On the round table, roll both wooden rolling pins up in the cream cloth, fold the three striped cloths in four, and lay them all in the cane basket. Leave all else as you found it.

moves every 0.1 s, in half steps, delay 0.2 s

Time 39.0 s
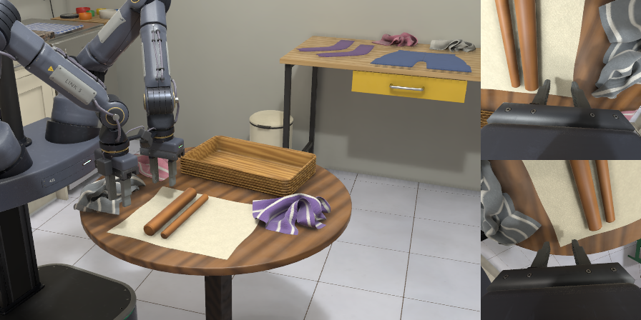C523 R425665574500600500578500437043e373552553 L447671614500600500408500540041e437555667

R510518510500478500500 L497510502
R509518508500482497500 L497512502
R506520508502488499500 L498514501
R502522503500492500500 L498514501
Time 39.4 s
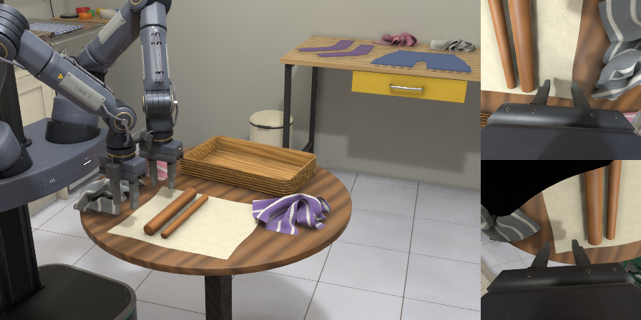C523 R428669577500600500588500452043e377557551 L446673615500600500408500540041e437556666

R501526502500494500500 L498514501
R500530503 L498514501
R500530503500498500500 L498514501
R500526503 L500512500
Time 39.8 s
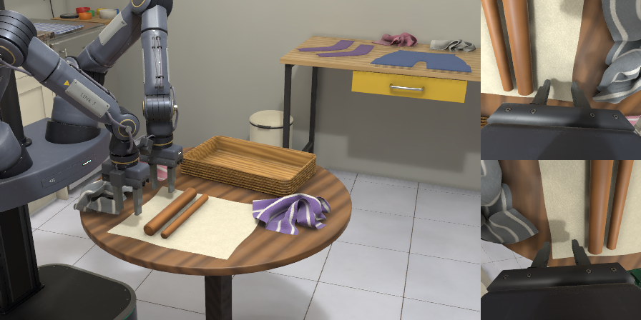C523 R429674578500600500591500459043e381560551 L446677615500600500408500540041e438557664

R501520502 L498510501
R500514500 L497508500
R497510500 L497508500
R497508500 L500508500
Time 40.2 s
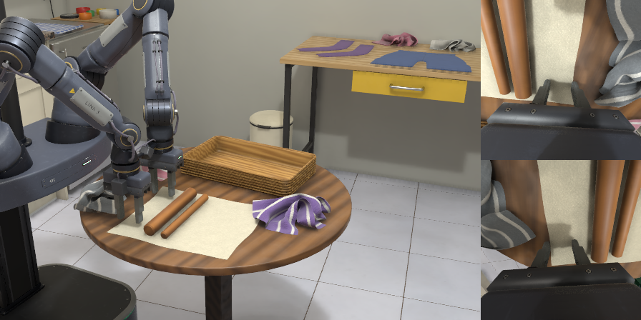C523 R430680578500600500592500460043e384563551 L446679615500600500408500540041e439559663

R498506501 L498508501
R498504501 L498506501
R498504501500500500497
R498504501500498500496
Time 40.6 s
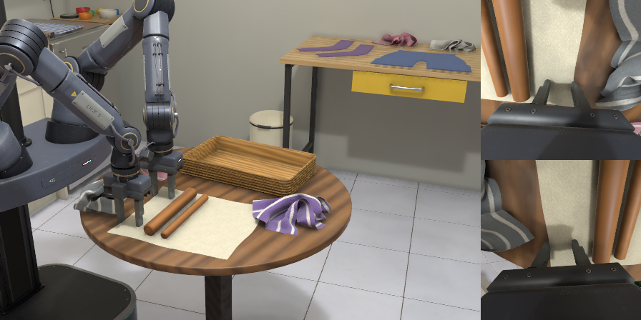C523 R430681578500600500592500460043e385564551 L446681615500600500408500540041e440560662

R498504501500500500508
R498504501500500500500
hold
hold
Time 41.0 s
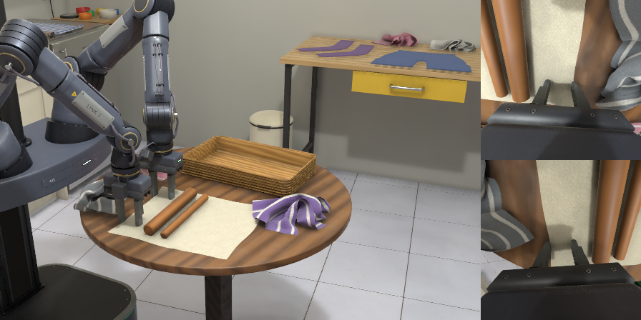C523 R430681578500600500592500460040e385564551 L446681615500600500408500540041e440560662

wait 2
R500504500500500500496 L500504500500500500496
R502504499500500500492 L502504499500500500490
L504504499500500500490
R504504499500500500490 L504502499499500498490
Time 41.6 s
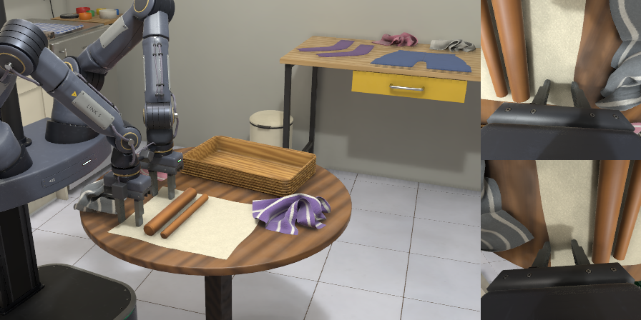C523 R430681578500600500592500460041e385564551 L446681615500600500408500540041e440560662

R504504499 L504502499500500500494
R503504498500500500493 L504502499500500500493
R503504498
R503504498500500500496 L503502500500500500497
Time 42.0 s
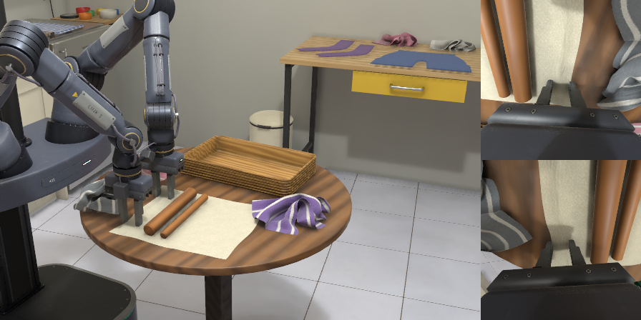C523 R431681577500600500592500461032e386564551 L447681615500600500408500540031e440560662

R503504498
R503504498500500500496 L504502499500500500495
R503504498 L504502499
R503504498499500498496 L504502499502500499497
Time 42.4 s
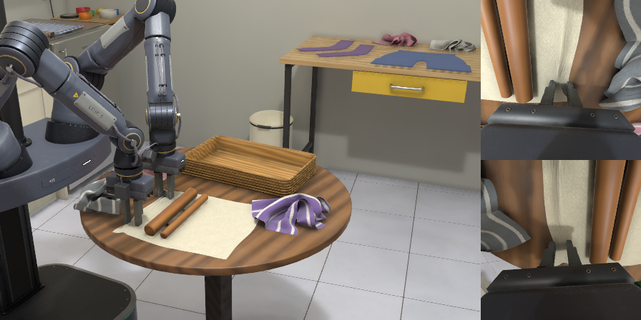C523 R431681577500600500592500461021e386565551 L448681614499600500408500540022e441561662

R503502498 L503502500
R503502498 L503502500
hold
hold
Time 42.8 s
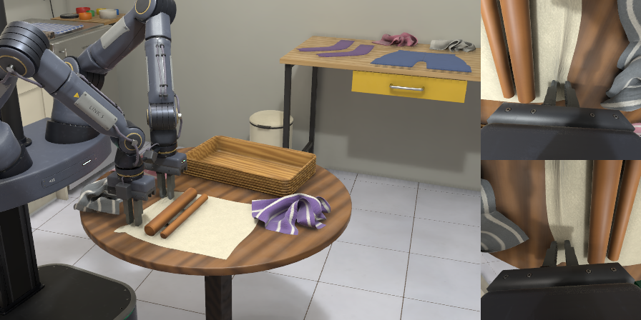C523 R432681577500600500592500461014e386565551 L449681614500600500408500540014e441561661

hold
R499502498500500500493 L498502501499498498493
R499502498500500500493 L498502501499498498493
R499502498500500500493 L500502503500500500493
L500502503
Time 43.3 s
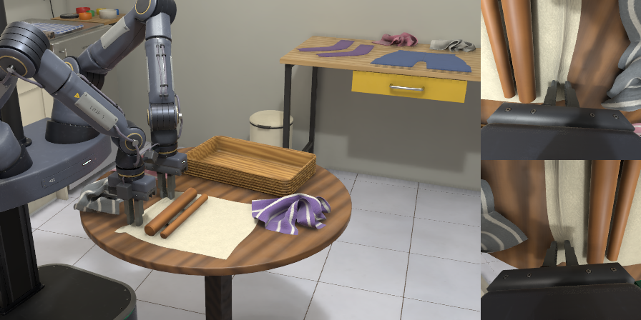C523 R433681577500600500592500461014e386565551 L449681614500600500408500540014e441561661

R497502500500500500495 L498502501500500500495
hold
hold
hold
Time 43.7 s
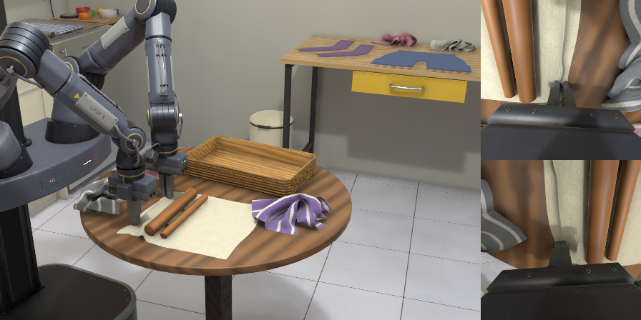C523 R433681576500600500592500461000e386565551 L449681614500600500408500539005e441561662

hold
hold
hold
hold
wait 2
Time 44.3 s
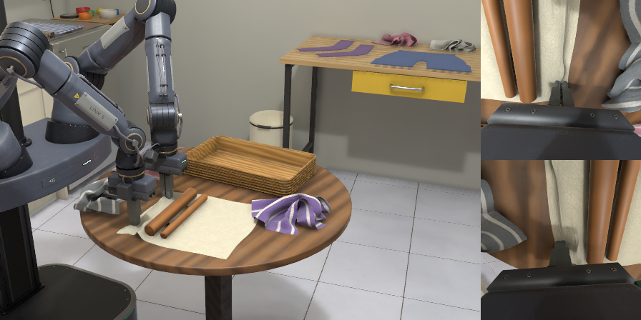C523 R433681576500600500592500461000e386565551 L449681613500600500408501539002e441561661

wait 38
R497498500 L498498504
R499494498 L500492503
R500488500 L498486501
R500482500 L500482500
R500478500 L500478500
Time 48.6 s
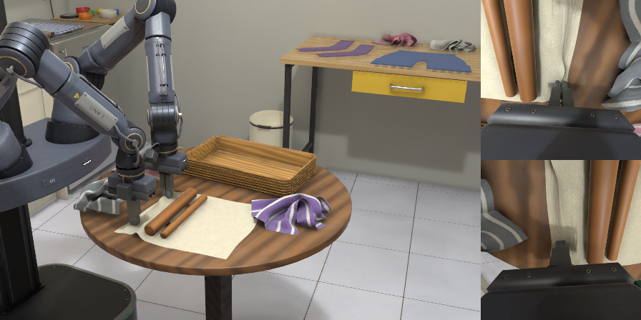C523 R433681576500600500592500461000e386565550 L449681614500600500408500539002e440561662

R503478500 L503478500
R503480500 L502480499
R502482499 L500482500
R500484500 L500484500
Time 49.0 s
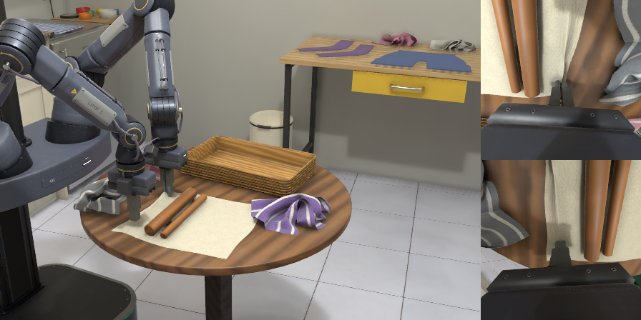C523 R433677576500600500592500461000e384563550 L450677614500600500408500539002e439559664

R500488500 L500488500
L500492500
hold
hold
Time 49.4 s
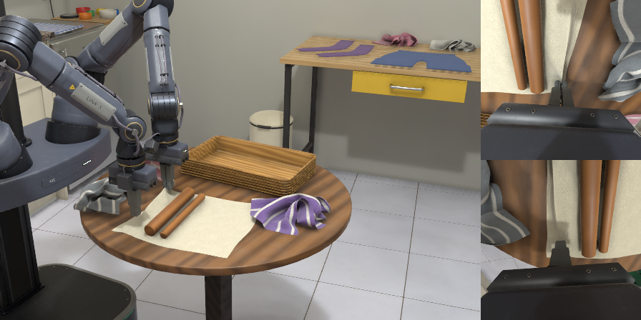C523 R434674576500600500592500461000e383562550 L450674613500600500408500539002e439557665

L498500501
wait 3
L498500501
R498498501
hold
hold
R498498501500508500508
R497498500500516500510
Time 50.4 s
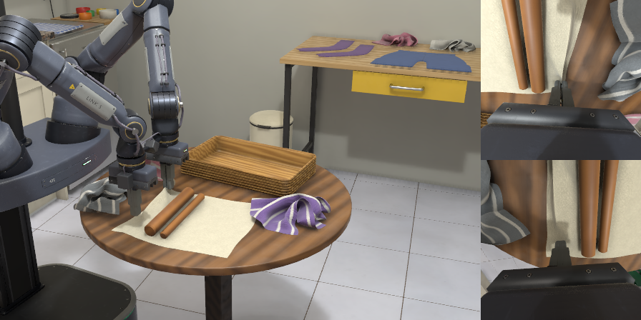C523 R434674576500600500592500461000e383562550 L450674613500600500408500539002e439557665

R496498501500520500500
R494500499500522500515
R494498499500526500500
R494498499500530500505
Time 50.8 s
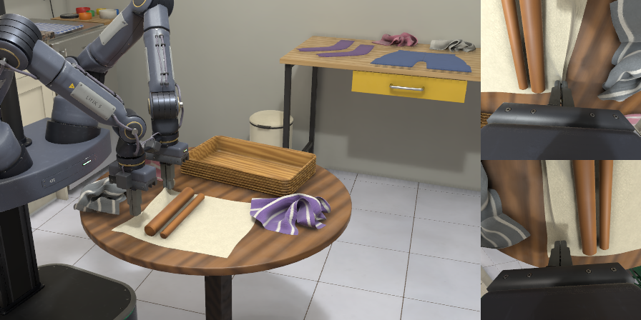C523 R433674576500600500588500452008e382561551 L450674613500600500408500539002e439557665

R496498501499532498500
R496498501499534498505
R493498500500536500500
R493498500500538500505
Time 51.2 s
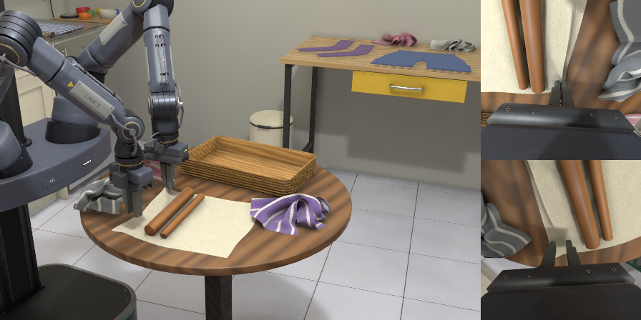C523 R433674576500600500576500436020e382559553 L450674613500600500408500539002e439557665

R494498499500538500500
R494498499500540500505
R492498499500540500500
R492498499500542500505
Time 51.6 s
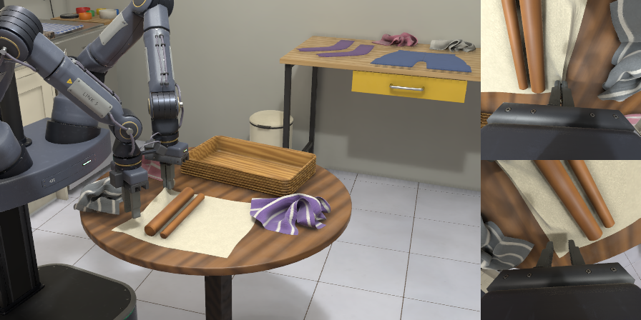C523 R432674576500600500556500417030e382557555 L450674613500600500408500539002e439557665

R493498500500540500500
R493498500500540500505
R493498500500540500500
R493498500500540500505e499496506
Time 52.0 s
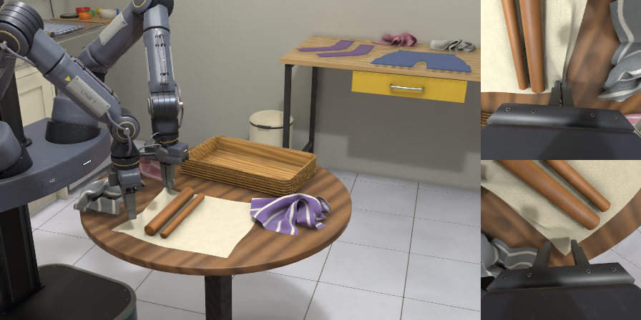C523 R430674575500600500530500405040e382556558 L450674613500600500408500539002e439557665

R494498499500538500500
R494498499500538500505
R493498500500536500500
R493498500500532500506
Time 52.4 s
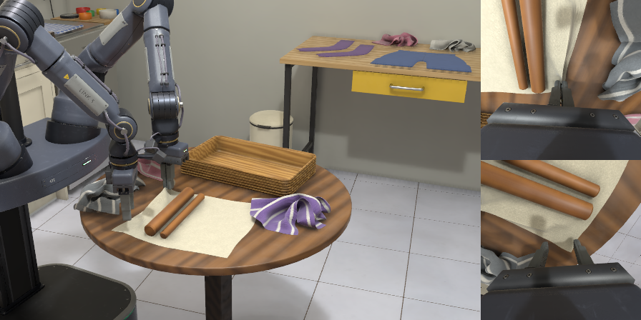C523 R429673575500600500502500400050e382554560 L450674613500600500408500539002e439557665

R493498500500530500500
R496498501500528500500
R494502502500526500500
R493504500500526500500
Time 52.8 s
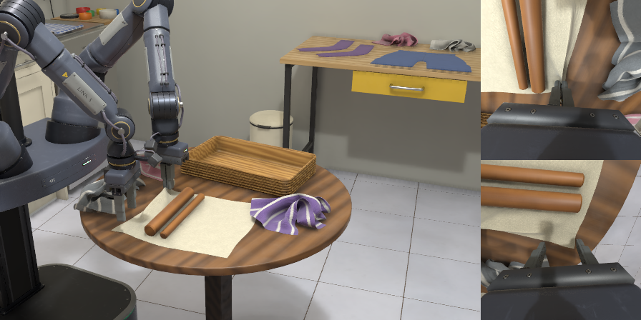C523 R428673575500600500477500403061e381553562 L450674613500600500408500539002e439557665

R493508500500526500500
R494512502500526500500
R494516502500524500500
R494518502500522500500
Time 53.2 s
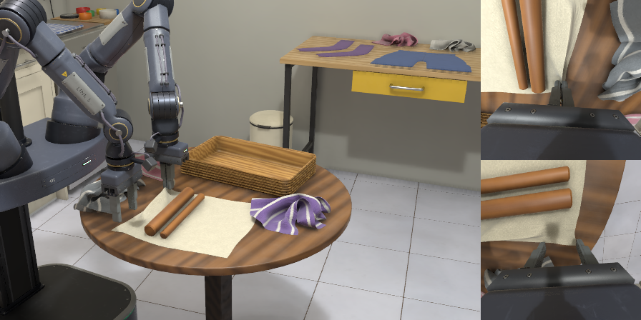C523 R427674575500600500459500409061e382552564 L450674613500600500408500539002e439557665

R496516501500516500500
R497514502500510500500
R498512501
R498512501
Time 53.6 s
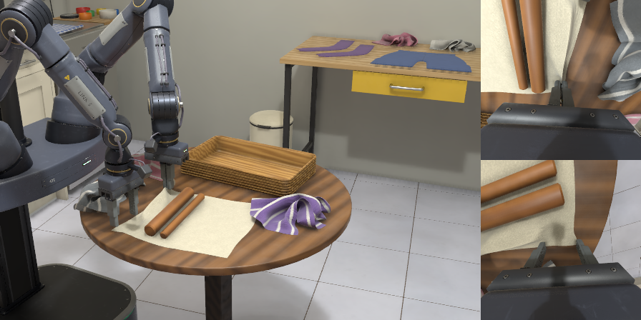C523 R426678575500600500446500416061e385553566 L450674613500600500408500539002e439557665

R497510500
R500510500
R498508501
R498506501
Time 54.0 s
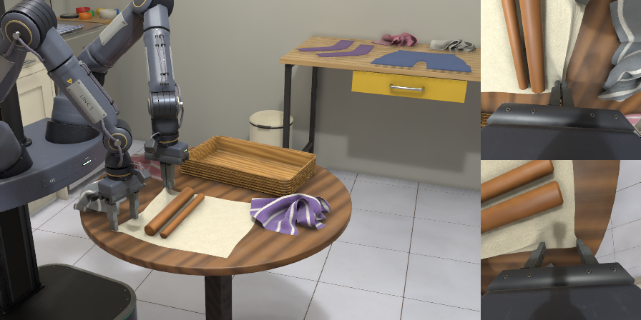C523 R426681575500600500444500417061e386555567 L450674613500600500408500539002e439557665

hold
R498504501500500500497
R498504501500500500496
R498504501500500500509
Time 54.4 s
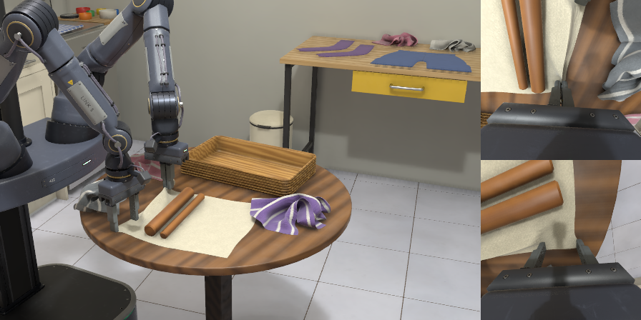C523 R426681575500600500444500417061e387555567 L450674613500600500408500539002e439557665

hold
hold
R498504501500500500496
R500504503500500500490
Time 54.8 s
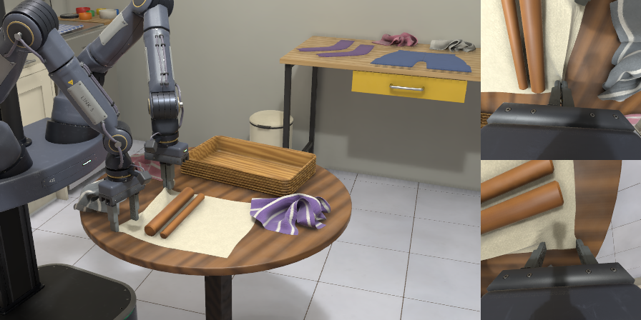C523 R427681575500600500444500417060e387555567 L450674613500600500408500539002e439558665

R501504504
R500504507500500500490
R500504507500500500496
R500504507500500500490
R502504506500500500490
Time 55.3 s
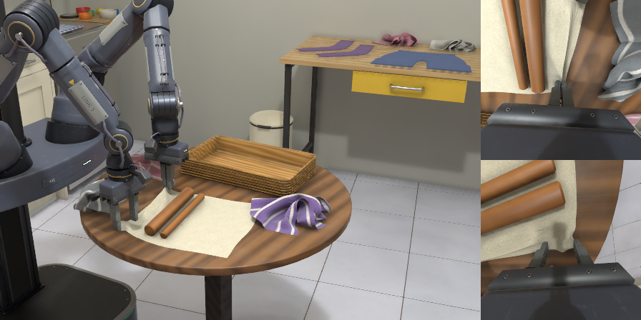C523 R427681576500600500444500417050e387555567 L450674613500600500408500539002e439558665

R502504506500500500490
R500504507
R500504507500500500496
R500504507
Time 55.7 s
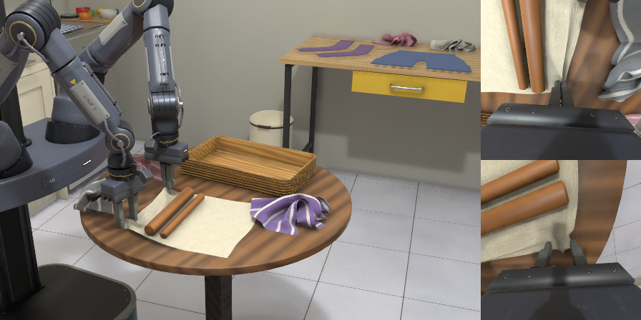C523 R428681577500600500444500417036e388556568 L450674613500600500408500539002e439557665

R501504504500500500495
R502504506
R502504506500500500496
R502504506
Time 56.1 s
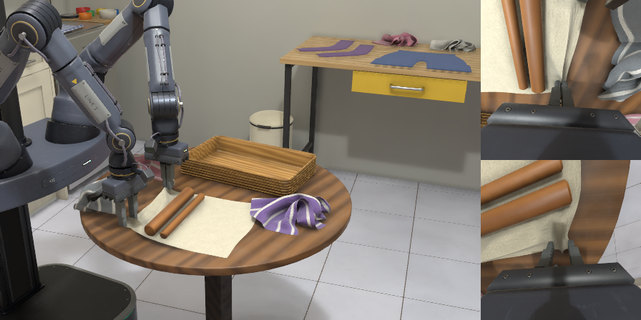C523 R428681578500600500444500417027e388556569 L450674613500600500408500539002e439557665

R502504506500500500495
R502504506
R502504506500500500495
R502504506
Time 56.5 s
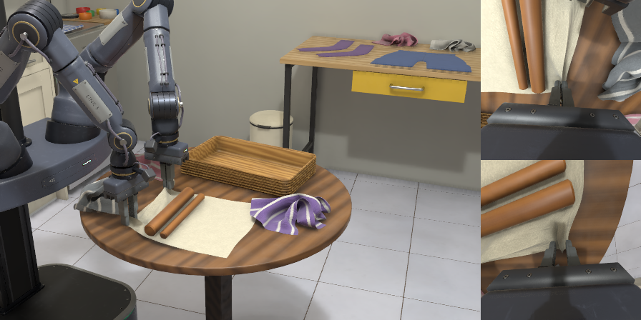C523 R429681579500600500444500417019e389556569 L450674613500600500408500539002e439557665

R500504507
hold
hold
hold
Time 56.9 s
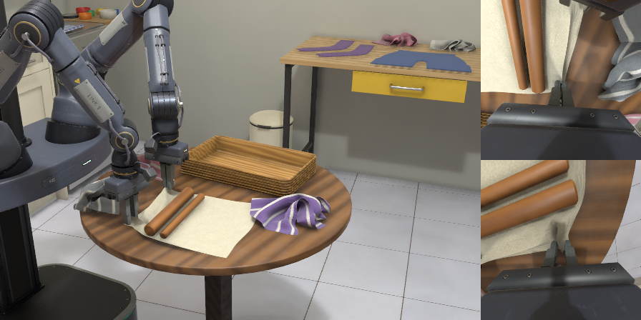C523 R430681580500600500443500417014e389556570 L450674613500600500408500539002e439557665

R498504501500498500493
R498504501501498502493
R498504501501500502493
R498504501500500500500
hold
